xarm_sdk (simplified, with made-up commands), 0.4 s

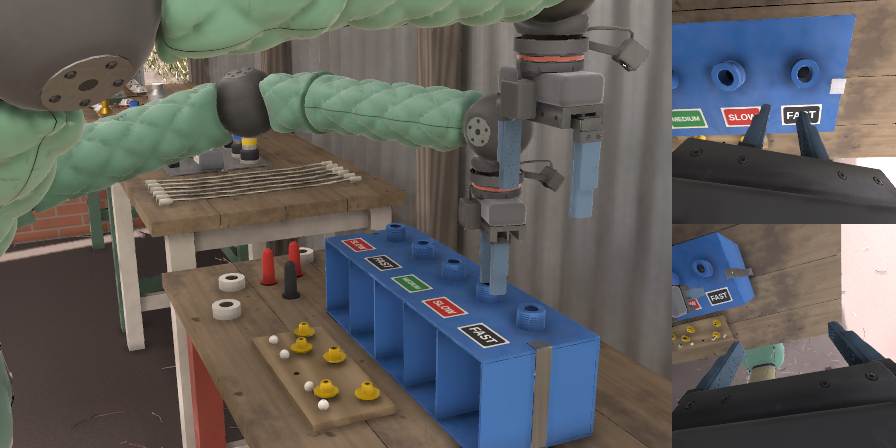R 720 -439 400, 0 0 -100, 0 -100 0, 110. L 806 -222 214, 0 0 -100, -27 -96 -1, 35. Base. Camera 237 -1101 611, 35 89 -29, 93 -37 -2
right.set_servo_cartesian([720.5, -438.8, 399.7, -179.9, 0.1, 0.0])
right.set_gripper_position(850)
left.set_servo_cartesian([806.0, -222.3, 214.4, -179.7, -0.1, -15.5])
left.set_gripper_position(273)
base.move(0.0, 0.0, 0.0)

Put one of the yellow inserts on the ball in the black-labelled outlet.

right.set_servo_cartesian([721.1, -438.8, 399.4, -179.9, 0.1, 0.0])
left.set_servo_cartesian([726.9, -166.1, 197.0, -180.0, -0.1, -29.8])
base.move(0.1, 0.0, 0.0)
